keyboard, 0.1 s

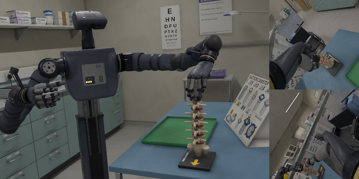R -276 139 959, 98 -17 1, 3 9 -100, 96, tips 15 -12 123, 21 106 124, 4 106 125, -13 107 122, -28 104 102. L 227 227 1061, 0 100 0, 72 0 70, 35, tips 15 -22 125, 24 -71 125, 6 -72 125, -10 -40 64, -22 -40 56. Camera 492, -1 17 99, 100 7 0

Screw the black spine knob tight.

L> x1 ring 0 0 1 little 0 1 1
